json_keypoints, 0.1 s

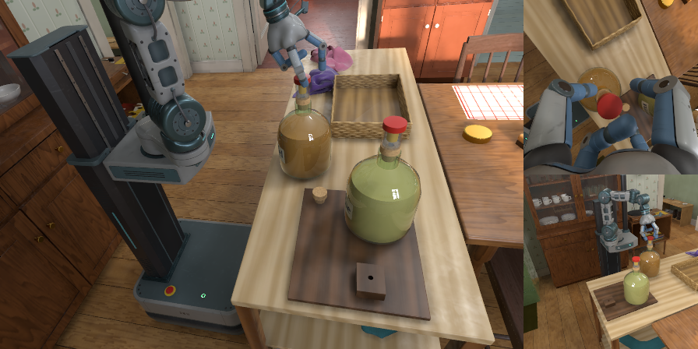R 482 109 324, 31 7 -95, 24 -97 1, 68, tips 0 -43 157, 56 0 157, 0 44 157, 24 0 98. Base. Camera 590 -712 705, -23 71 -66, 97 21 -12
{"arm": {"points": [444.8, 100.3, 438.2, 470.8, 151.4, 324.0, 492.2, 66.1, 324.6], "thumb": [0.0, -43.5, 157.3], "index": [55.6, 0.0, 157.0], "middle": [0.0, 43.5, 157.5], "ring": [23.5, 0.0, 98.4]}, "base": [0.0, 0.0, 0.000]}

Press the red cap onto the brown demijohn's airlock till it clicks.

{"arm": {"points": [435.9, 86.9, 444.4, 472.3, 141.0, 334.5, 493.6, 56.0, 334.7], "thumb": [0.0, -43.4, 157.3], "index": [56.0, 0.0, 157.0], "middle": [0.0, 43.1, 157.4], "ring": [23.5, 0.0, 99.0]}}
